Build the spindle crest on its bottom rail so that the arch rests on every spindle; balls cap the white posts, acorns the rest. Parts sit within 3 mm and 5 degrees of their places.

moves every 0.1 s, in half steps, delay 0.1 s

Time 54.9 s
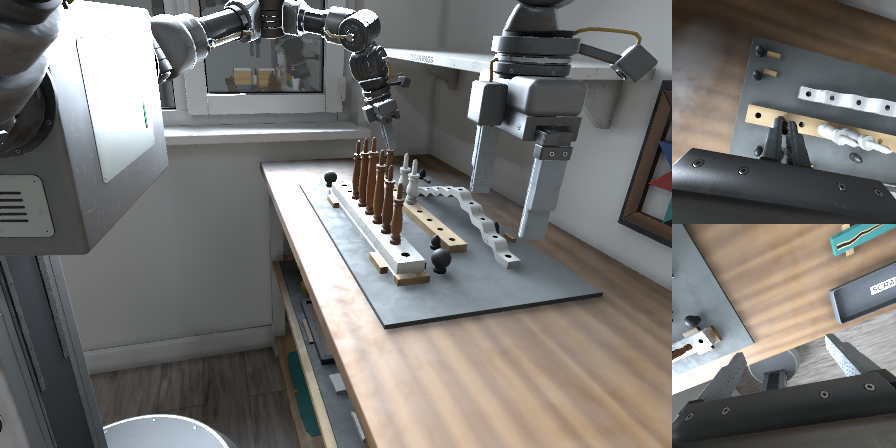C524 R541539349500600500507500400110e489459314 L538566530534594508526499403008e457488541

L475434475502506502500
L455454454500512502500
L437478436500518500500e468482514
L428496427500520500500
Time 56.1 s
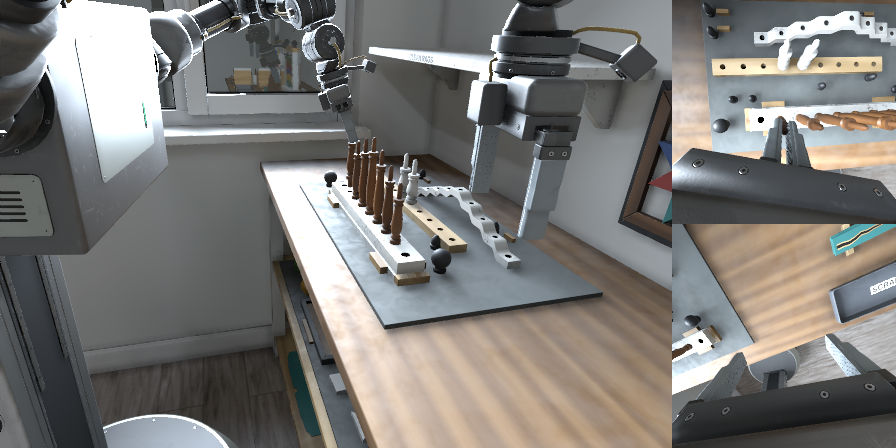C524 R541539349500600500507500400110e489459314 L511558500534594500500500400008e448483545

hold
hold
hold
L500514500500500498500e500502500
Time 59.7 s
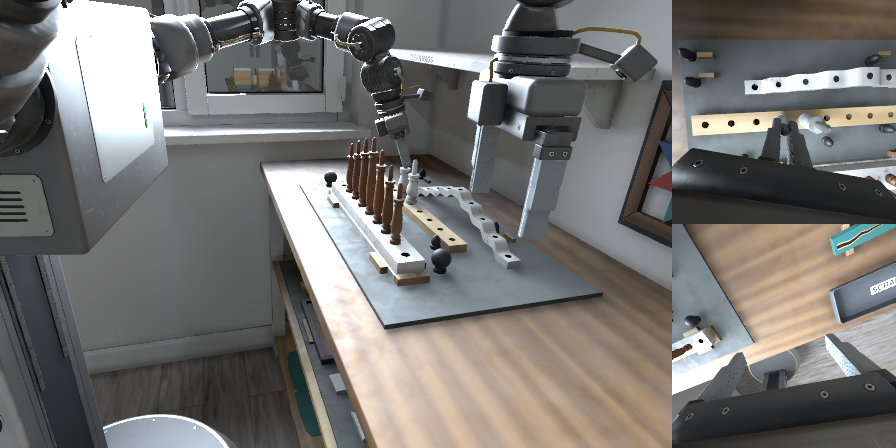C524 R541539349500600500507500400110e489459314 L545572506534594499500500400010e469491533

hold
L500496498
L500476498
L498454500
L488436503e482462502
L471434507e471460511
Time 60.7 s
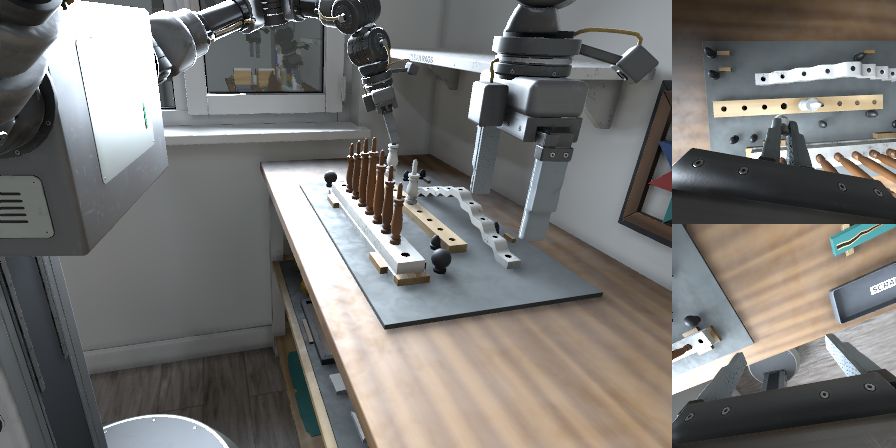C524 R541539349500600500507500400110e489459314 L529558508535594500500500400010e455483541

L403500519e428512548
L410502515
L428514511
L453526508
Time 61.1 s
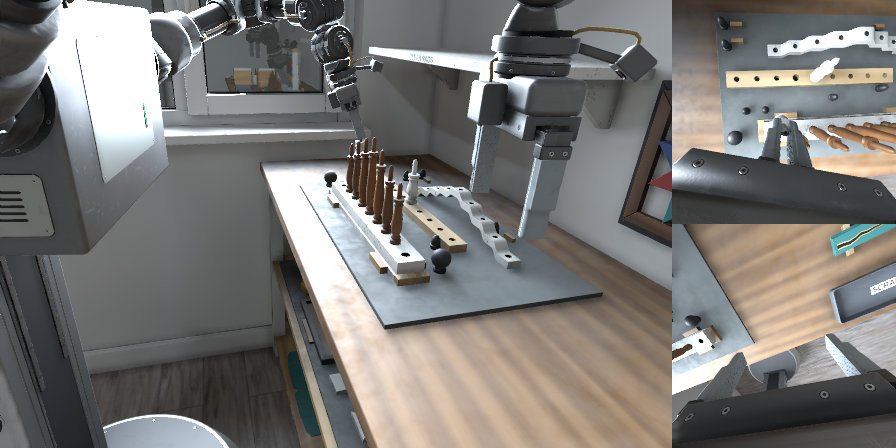C524 R541539349500600500507500400110e489459314 L512558511535594500500500400010e441487550

L477522505
L494510501
hold
hold
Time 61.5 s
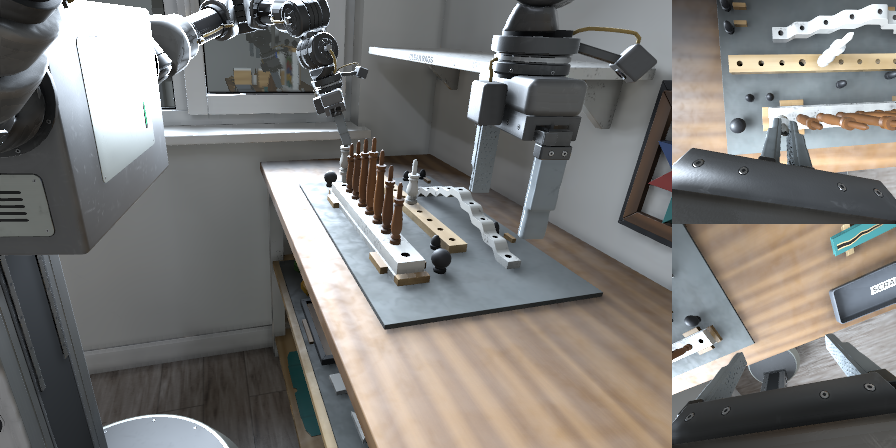C524 R541539349500600500507500400110e489459314 L508562512534594499500500400010e439489551

L498512500
L498528500
L500536500
L500534500
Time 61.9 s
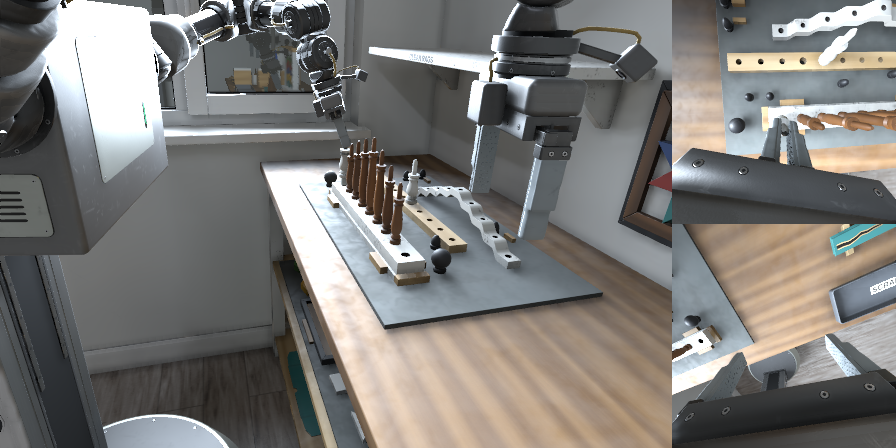C524 R541539349500600500507500400110e489459314 L508565512534594500500500400010e440491552

L500520500
L498508500
L498500500
hold
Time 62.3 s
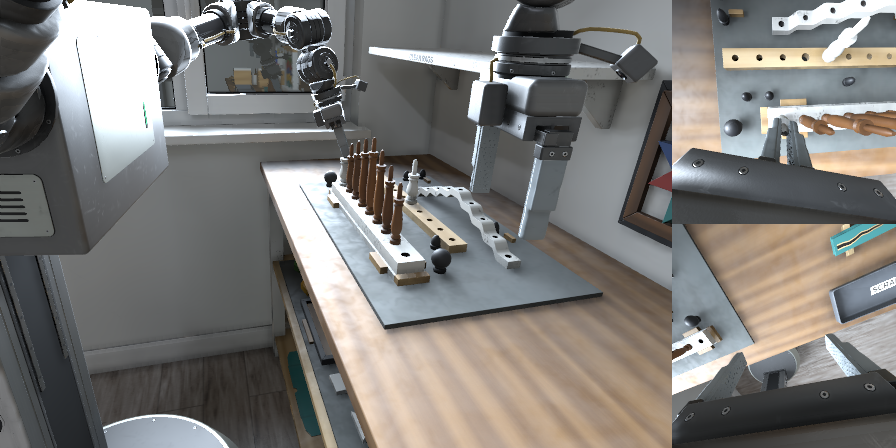C524 R541539349500600500507500400110e489459314 L508569512534594499500500400010e440492552

L500500500500500500514
hold
hold
hold
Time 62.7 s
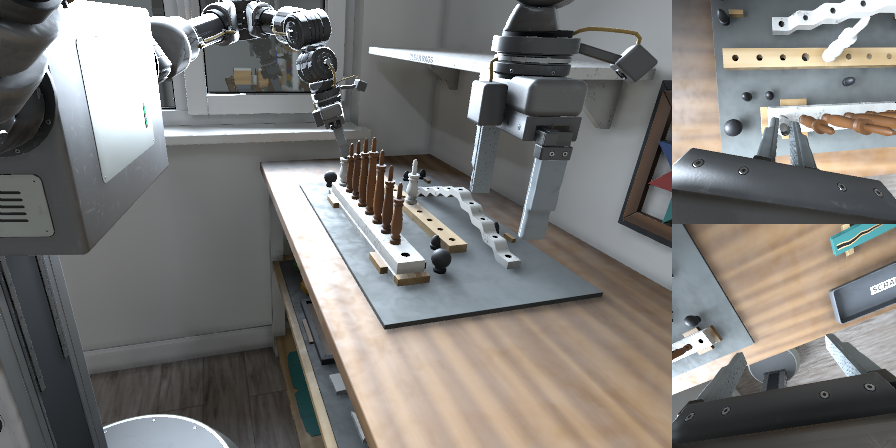C524 R541539349500600500507500400110e489459314 L508569512535594499500500400024e440492552

L502494498
L515472494500502500500
L534452488500504500500
L562460471500510500500e546462465
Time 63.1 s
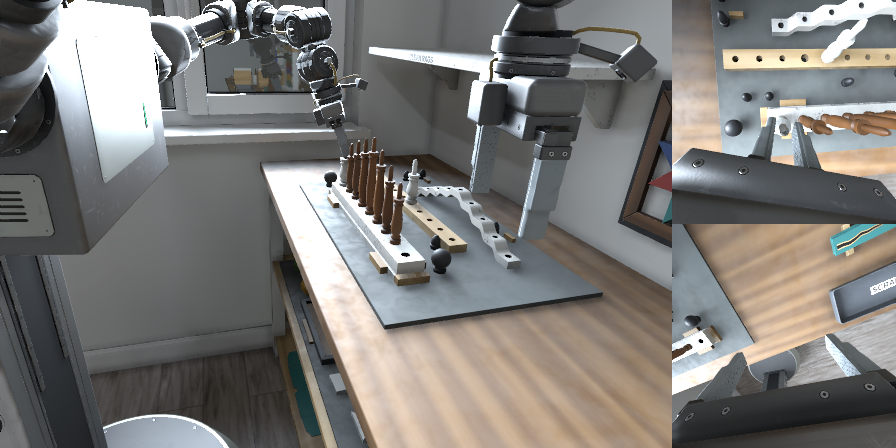C524 R541539349500600500507500400110e489459314 L510565511535594499499499400024e442490551

L582484457500518500500e568468452
L595498451500520500500
L597504449500522500507
L593506451500520500500
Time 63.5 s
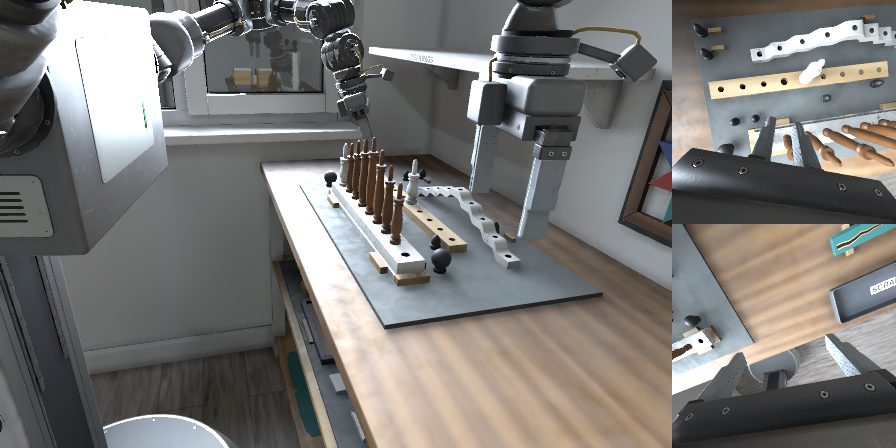C524 R541539349500600500507500400110e489459314 L530562502533594494485500401024e457485540

L586510452500520498500
L569520462500514498500
L553532474500510498500
L536544486e531520476
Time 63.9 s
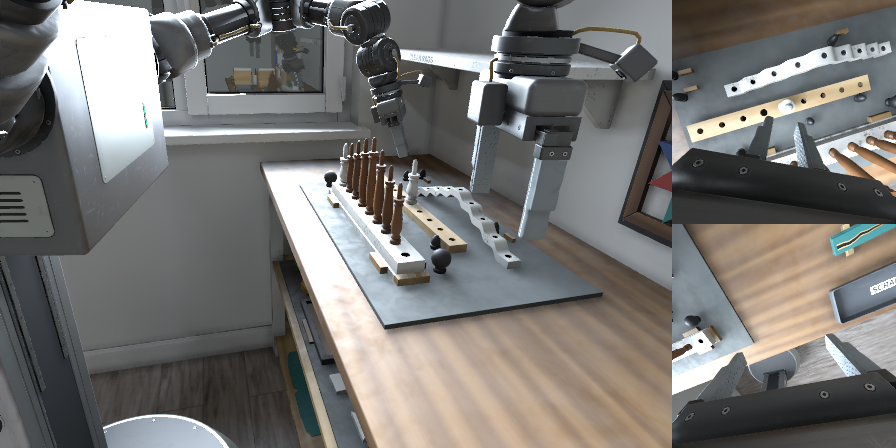C524 R541539349500600500507500400110e489459314 L544565494533594491475500403031e470487530

L523546493
L510528497
L502510498
hold
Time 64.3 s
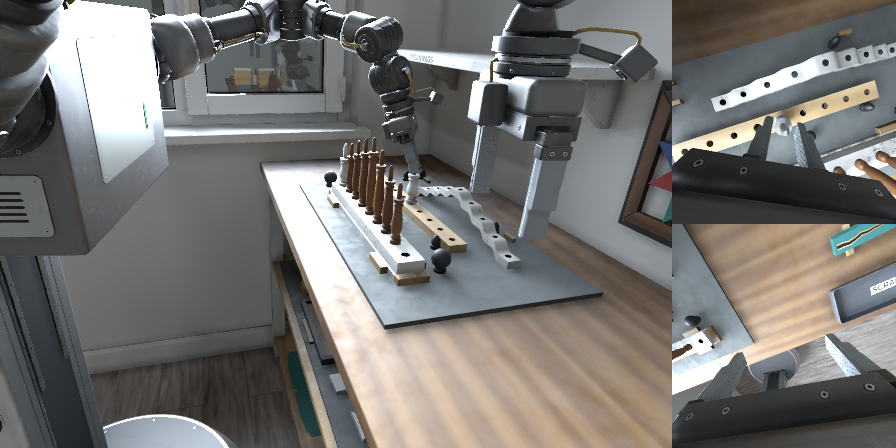C524 R541539349500600500507500400110e489459314 L548572493533594491474500404031e473490528

hold
hold
hold
L500500500500500500469
hold
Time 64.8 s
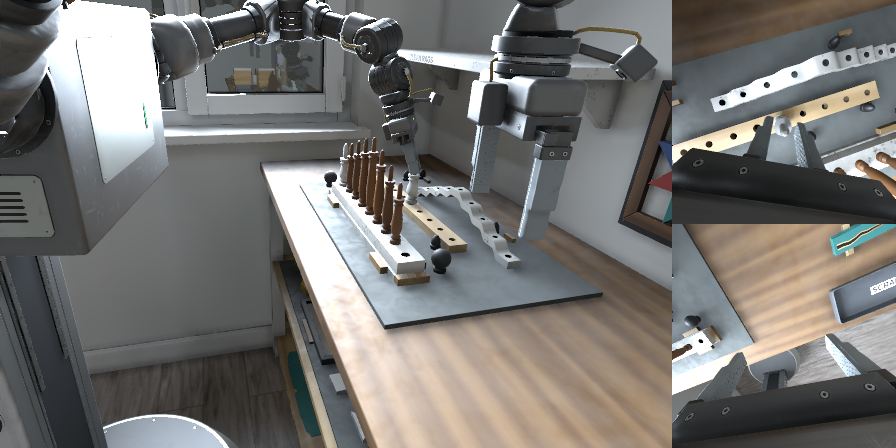C524 R541539349500600500507500400110e489459314 L548572493533594491474500404031e473490528

hold
hold
hold
hold
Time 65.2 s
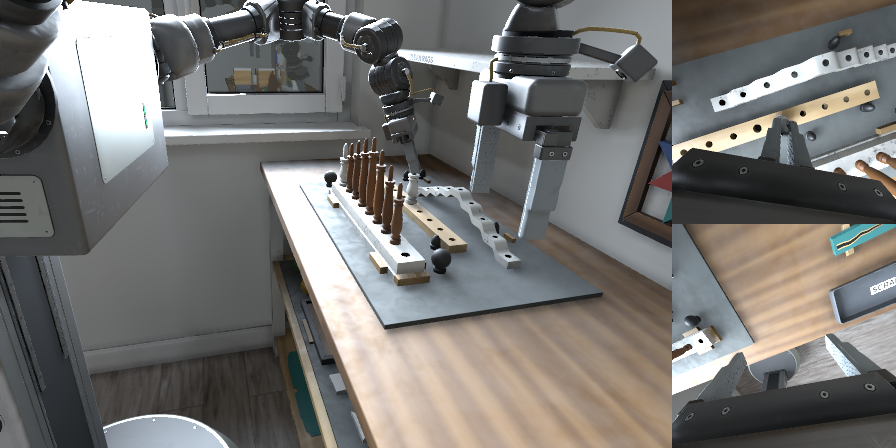C524 R541539349500600500507500400110e489459314 L548572493533594491474500404010e473490528

L500486500
L500460500
L499438488500502500500
L496432465500506500500
L494444437500512500500e510460469
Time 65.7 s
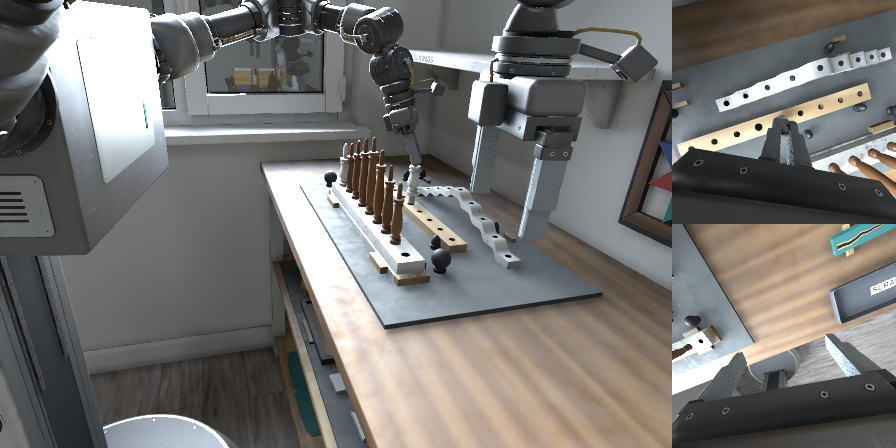C524 R541539349500600500507500400110e489459314 L548564491533594490473500404010e472485527

L491470410500516500500
L489492394500520500500
L489500388500520500500
L490498386500520500500e533490444
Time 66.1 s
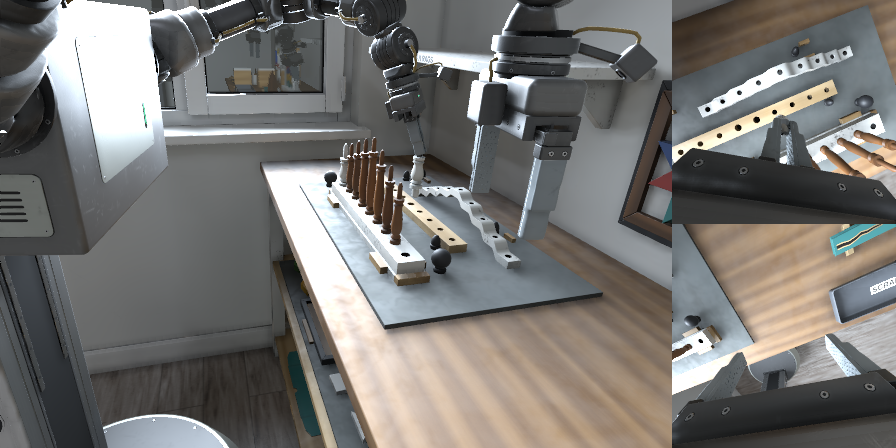C524 R541539349500600500507500400110e489459314 L546558472532594487461500408010e478481518

L487498388500520502500e532486437
L487498388500522500500e532490435
L487498388500522500500e530494433
L487498388498520500500e528496431
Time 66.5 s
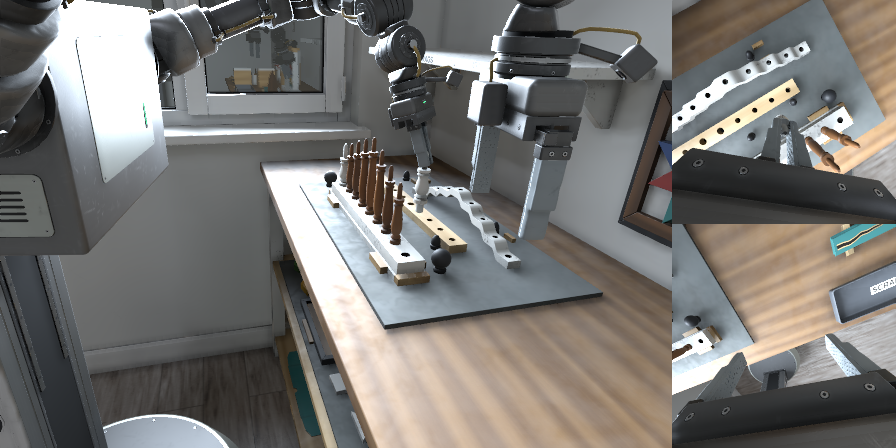C524 R541539349500600500507500400110e489459314 L544558449529594482448500415010e485479504

L487498390498520500500e525494428
L477498392500522500500
L459498402500524500500
L450506428500520500500
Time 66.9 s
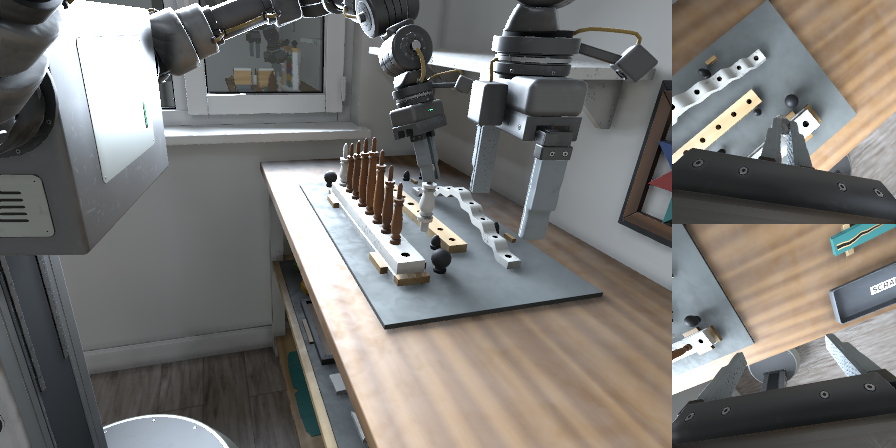C524 R541539349500600500507500400110e489459314 L541558426526594478436500424010e489478490

L450522460498514500500
L463526486498508500500
hold
hold
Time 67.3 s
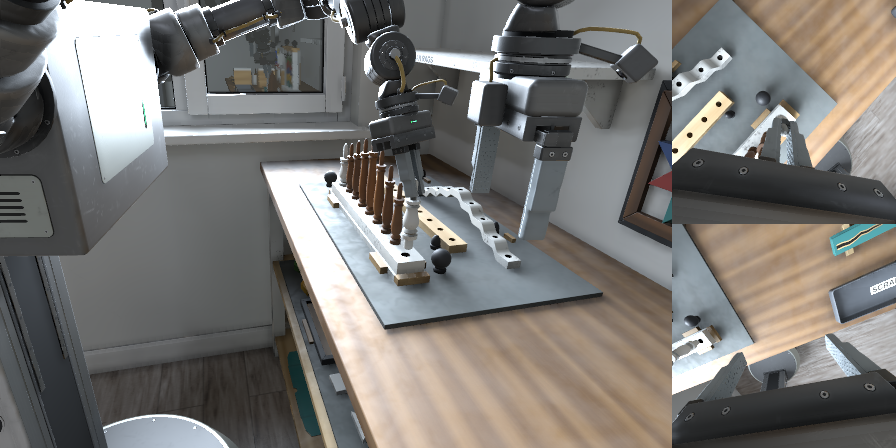C524 R541539349500600500507500400110e489459314 L532561418524594475429500430010e491480489

hold
hold
L500514500
L502530502
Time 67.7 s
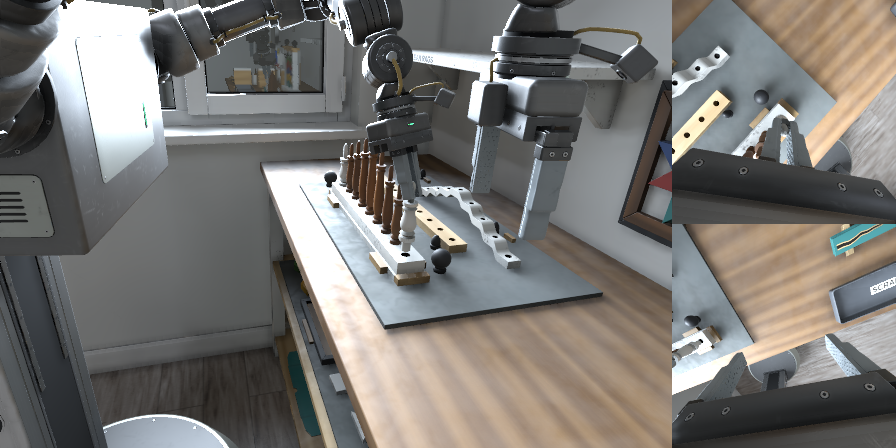C524 R541539349500600500507500400110e489459314 L532561418524594475429500430010e491480489

L502538502
L500536500
L498522500
hold
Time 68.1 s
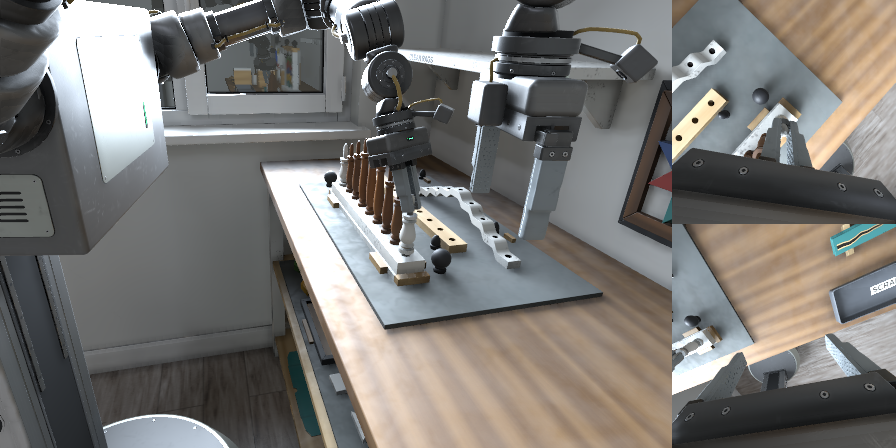C524 R541539349500600500507500400110e489459314 L532569418524594475429500430010e493485489

L500500500
L500500500
L500500500500500500514
hold
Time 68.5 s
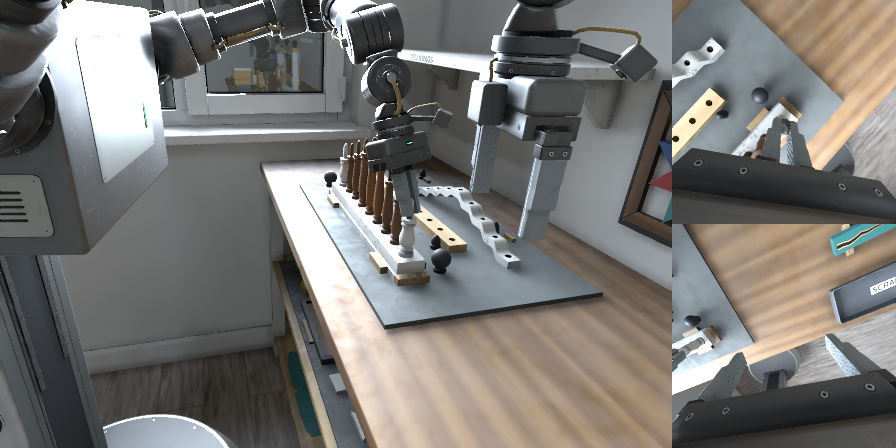C524 R541539349500600500507500400110e489459314 L532569418524594475429500430010e493485489

hold
hold
L500494498
L505466495e493474491
